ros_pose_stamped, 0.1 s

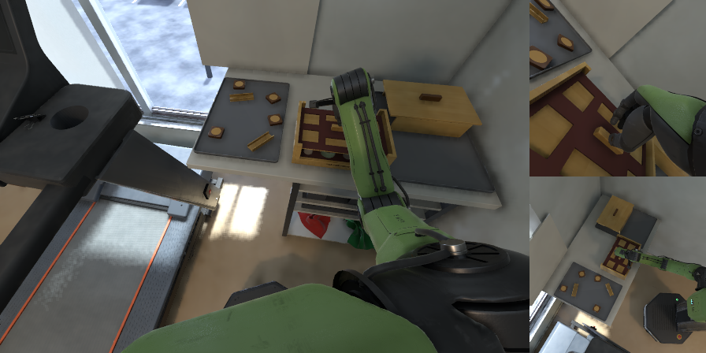R 567 -386 119, -6 -26 -96, 92 -39 5, 15, tips 15 32 124, 24 62 125, 7 63 125, -10 43 56. Base. Camera 117 -19 601, 52 -14 -84, -26 -97 0
pose: {position: {x: 0.5666, y: -0.3858, z: 0.1187}, orientation: {x: 0.828, y: 0.544, z: -0.096, w: 0.094}}
gripper: {position: 0.0148}
thumb: {thumb_x: 0.0150, thumb_y: 0.0324, thumb_z: 0.1239}
index: {index_x: 0.0241, index_y: 0.0617, index_z: 0.1253}
middle: {middle_x: 0.0066, middle_y: 0.0626, middle_z: 0.1253}
ring: {ring_x: -0.0099, ring_y: 0.0430, ring_z: 0.0559}
base: {forward: 0.0000, left: 0.0000, turn_left: 0.000}

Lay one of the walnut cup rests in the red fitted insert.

pose: {position: {x: 0.6020, y: -0.3510, z: 0.1293}, orientation: {x: 0.812, y: 0.575, z: -0.073, w: 0.074}}
gripper: {position: 0.0352}
thumb: {thumb_x: 0.0150, thumb_y: 0.0194, thumb_z: 0.1239}
index: {index_x: 0.0241, index_y: 0.0747, index_z: 0.1253}
middle: {middle_x: 0.0066, middle_y: 0.0746, middle_z: 0.1253}
ring: {ring_x: -0.0099, ring_y: 0.0410, ring_z: 0.0619}
